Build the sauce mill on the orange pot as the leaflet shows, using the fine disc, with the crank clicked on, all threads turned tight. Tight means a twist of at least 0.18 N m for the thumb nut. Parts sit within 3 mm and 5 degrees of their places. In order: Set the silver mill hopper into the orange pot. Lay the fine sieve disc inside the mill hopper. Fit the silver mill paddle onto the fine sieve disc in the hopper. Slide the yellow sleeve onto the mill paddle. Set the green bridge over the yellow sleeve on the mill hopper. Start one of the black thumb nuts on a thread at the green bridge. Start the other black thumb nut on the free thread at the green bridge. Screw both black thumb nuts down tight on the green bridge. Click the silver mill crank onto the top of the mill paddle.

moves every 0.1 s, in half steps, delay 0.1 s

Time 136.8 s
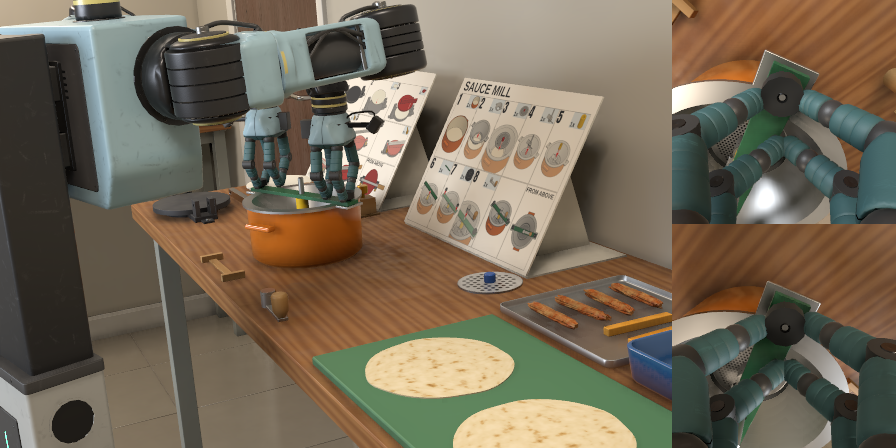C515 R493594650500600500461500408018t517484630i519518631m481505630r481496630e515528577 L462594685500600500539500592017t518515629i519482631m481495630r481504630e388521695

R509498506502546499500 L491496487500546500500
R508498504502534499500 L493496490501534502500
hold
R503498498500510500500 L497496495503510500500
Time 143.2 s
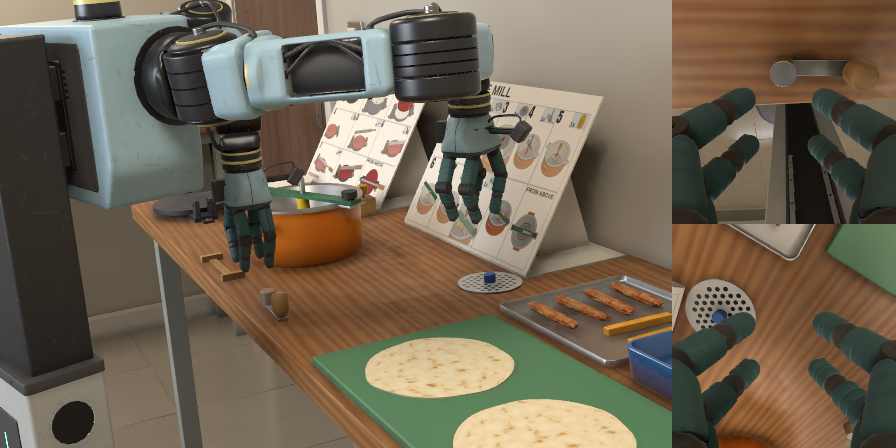C515 R543589583500600500439500421036t519474631i519526631m481526631r481474631e525527509 L461604598500600500533500406036t519526631i519474631m481474631r481526631e442524668

L495500503
R495498503
L497500502
hold
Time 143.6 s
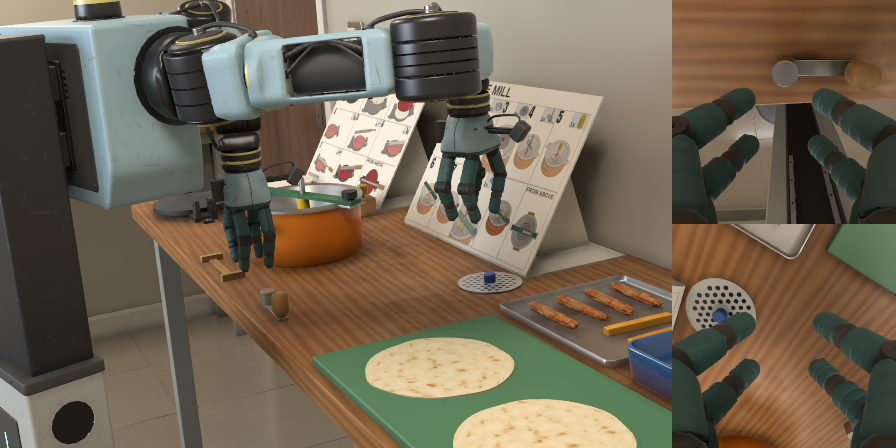C515 R542588584500600500439500421036t519474631i519526631m481526631r481474631e525527510 L461604599500600500533500406036t519526631i519474631m481474631r481526631e442524668

hold
L497510500
L497522500
L497542500
L497556500
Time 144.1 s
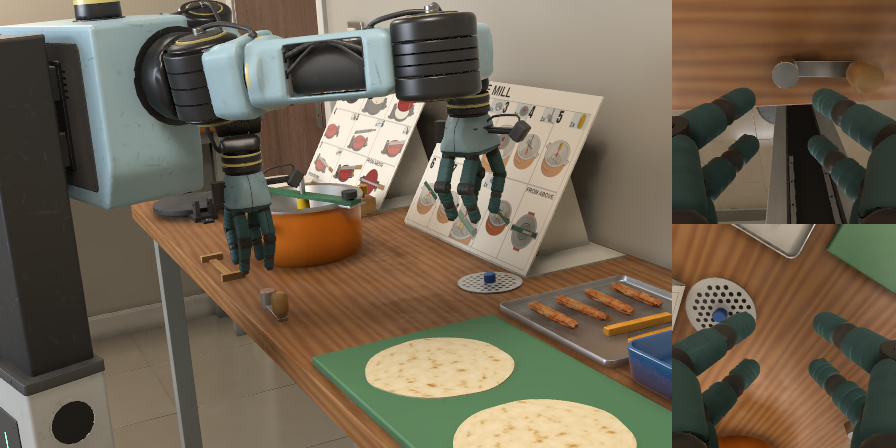C515 R542588584500600500439500421036t519474631i519526631m481526631r481474631e525527510 L461606599500600500533500406036t519526631i519474631m481474631r481526631e442525668

L497562500
L497558500
L497546500
L497534500
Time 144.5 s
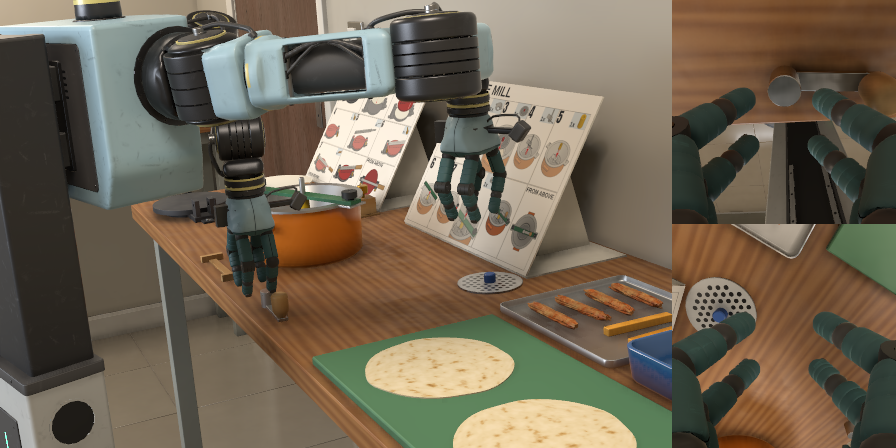C515 R542588584500600500439500421036t519474631i519526631m481526631r481474631e525527510 L461615599500600500533500406036t519526631i519474631m481474631r481526631e443530666

hold
hold
L496502501
Lt500495500i500505500m500505500r500495500
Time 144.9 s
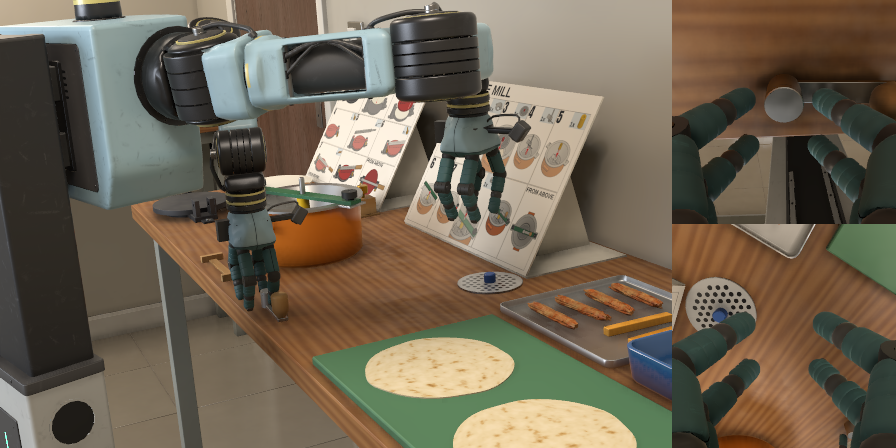C515 R542588584500600500439500421036t519474631i519526631m481526631r481474631e525527510 L461620599500600500533500406036t519526631i519474631m481474631r481526631e444532666

hold
Lt500495500i500505500r500495500
Lt500495500i500505500m500504500r500495500
Lt500495500i500505500m500504500r500495500
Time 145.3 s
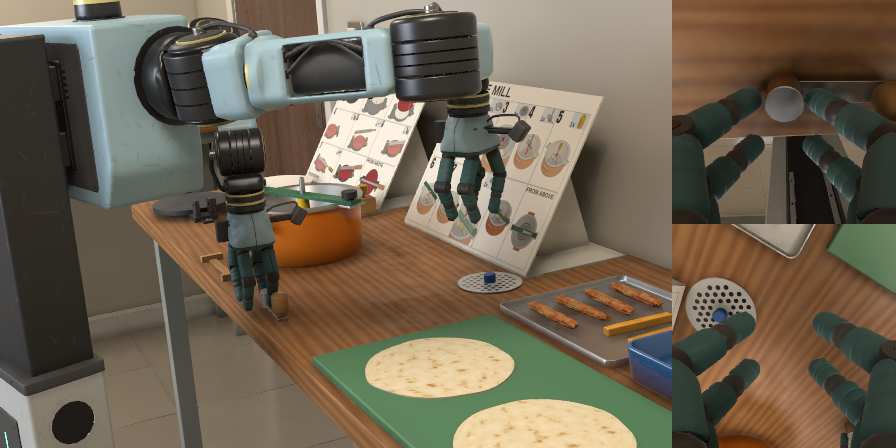C515 R542588584500600500439500421036t519474631i519526631m481526631r481474631e525527510 L460620599500600500533500406026t519521631i519478631m481478631r481521631e444532666

Lt500497500i500505500m500504500r500495500
Lt500501500i500499500m500504500r500495500
Li500500499m500504500r500495500
Lm500504500r500495500
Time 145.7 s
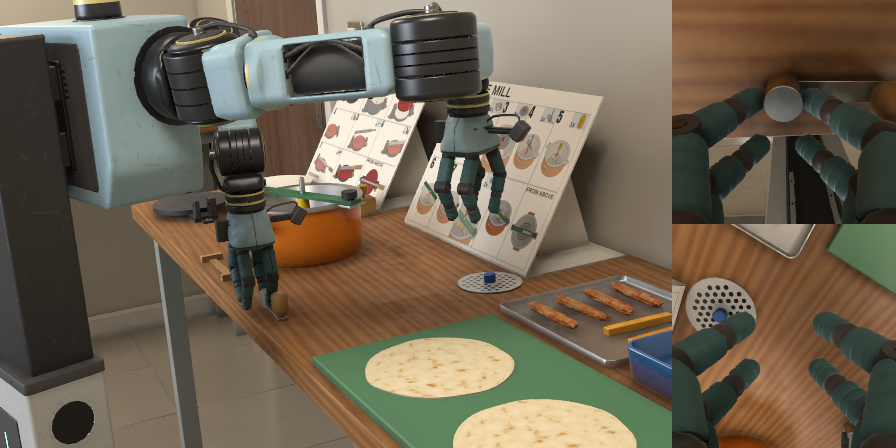C515 R542588584500600500439500421036t519474631i519526631m481526631r481474631e525527510 L460620599500600500533500406022t519519632i519481632m481483631r481516631e444532666

Lm500504500r500495500
Lm500504500r500495500
Li500499500m500504500r500495500
Lm500504500r500495500
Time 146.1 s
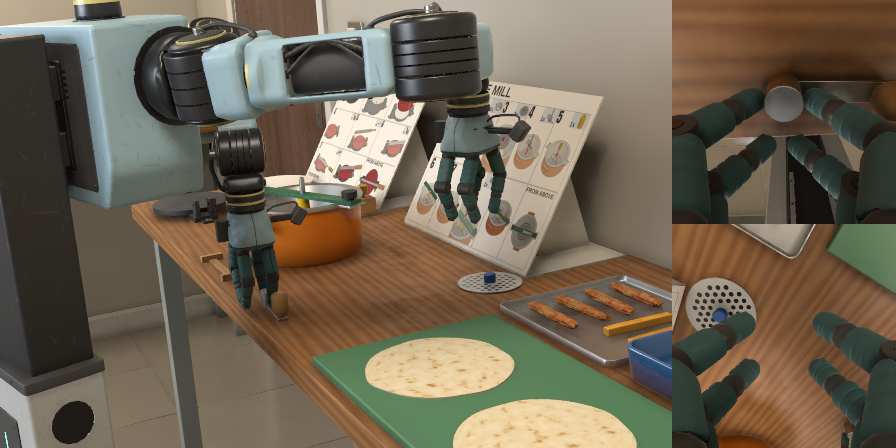C515 R542588584500600500439500421036t519474631i519526631m481526631r481474631e525527510 L460620599500600500533500406023t519519631i519480631m481487631r481510631e444532666

Lm500504500r500496500
Lm500504500
Lm500505500r500498500
Lt500498499i500501500m500502499r500498499
Lt500494498i500507498m500506497r500492496
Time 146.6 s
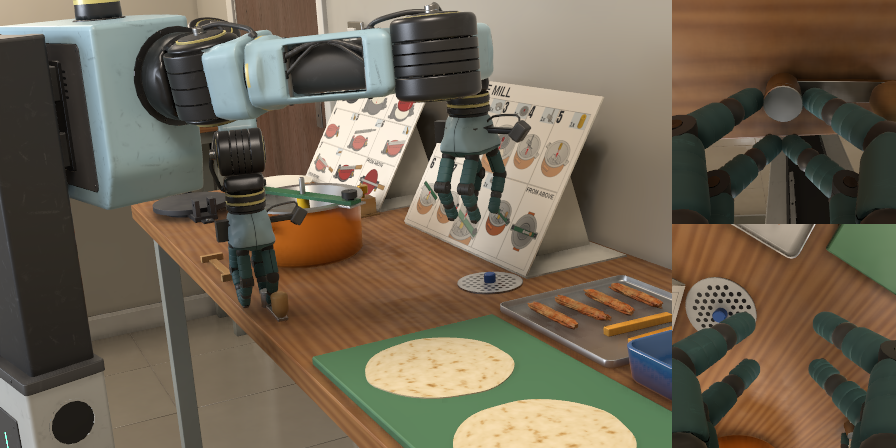C515 R542588584500600500439500421036t519474631i519526631m481526631r481474631e525527510 L460620599500600500533500406024t519519631i519479631m481492631r481506632e444532666

Lt500495500i500504501m500504500r500498500
Lt500499500i500501500m500503499r500497499
Lt500497499i500506498m500508497r500492497
Lt500494497i500512495m500512493r500487493
Lt500493497i500513495m500513493r500486493
Lt500492498i500513496m500514494r500486493
Lt500492498i500512496r500486493
Lt500494498i500510497m500512495r500488494
Lt500496499i500506499m500508497r500492497
Lt500497499i500505499m500506497r500493497
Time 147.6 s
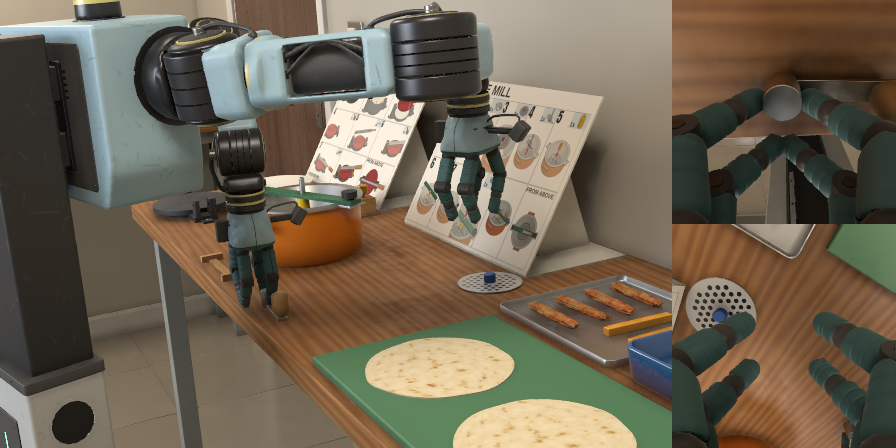C515 R542588584500600500439500421036t519474631i519526631m481526631r481474631e525527510 L460620599500600500533500406020t519517631i519481631m481493631r481505632e444532666

hold
L498494501
L498482501t500497499
L500460503500498500500
L500432507500494500500
L503412525500488500500e473446534
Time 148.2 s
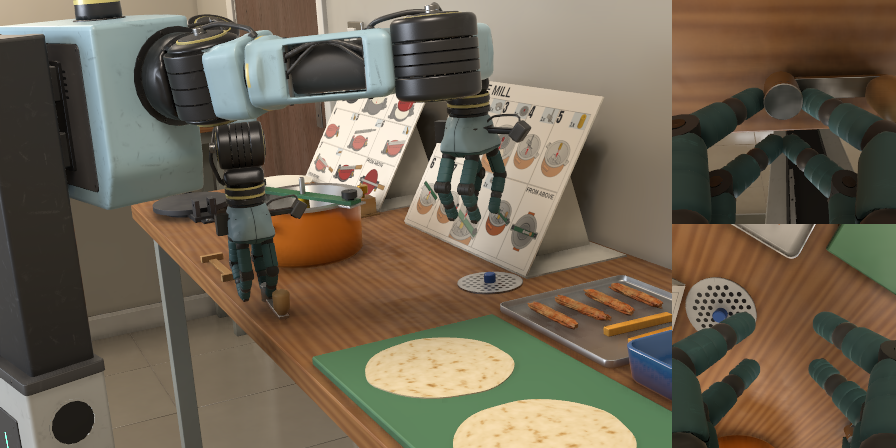C515 R542588584500600500439500421036t519474631i519526631m481526631r481474631e525527510 L461616599500600500533500406020t519517631i519481631m481493631r481505631e444531666

L507398551500484500500i500506498m500507497e454440549
L514402578500480500500t500495498i500508497m500509496r500491495e434442566
L519414604500476500500t500494498i500509497m500510495r500489495e417450573
L523428619500474500500t500493498i500509497m500511495r500488495
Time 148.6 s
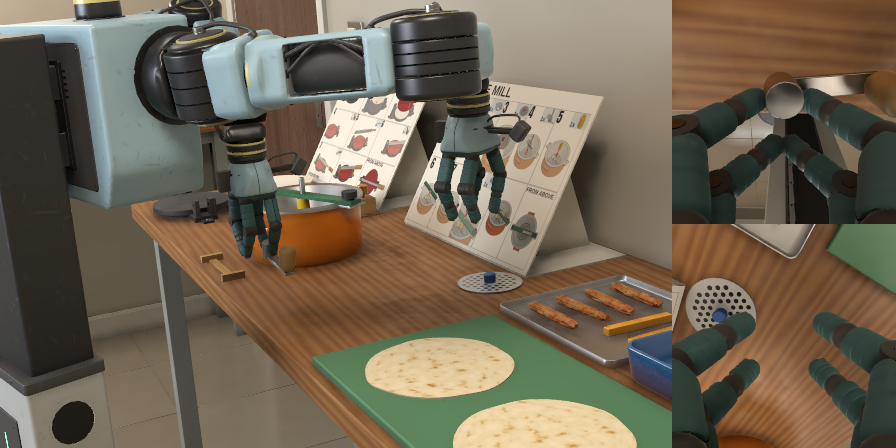C515 R542588584500600500439500421036t519474631i519526631m481526631r481474631e525527510 L463600607500600500542500409019t519517631i519482630m481493631r481505631e437522673

L524434628500474500500i500510497m500513494r500487494
L524438628500474500500t500492497i500512496m500514493r500486493
L523440630500474500500
L523440630500474500500t500492497
